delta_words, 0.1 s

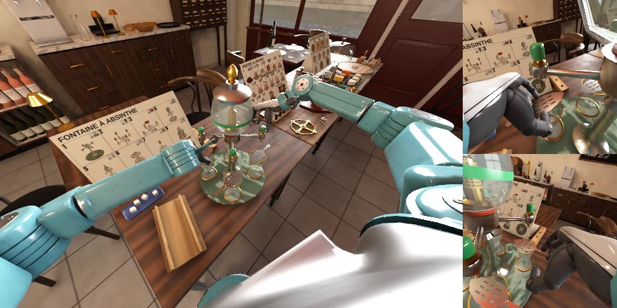R 91 394 489, -33 87 -37, -76 -1 65, 25, tips 16 19 107, 17 75 108, 6 43 74. L -106 431 378, 37 87 34, 69 -1 -72, 21, tips 17 -22 107, 17 -71 108, 6 -45 64. Base. Camera 573, 0 74 67, 100 0 0

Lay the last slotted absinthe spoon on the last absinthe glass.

R right 0 open 1t500500499i499500500m500500500 L right 7 down 7 away 8 ccw 4 close 15t499497499i501504498m500500500 B500500500
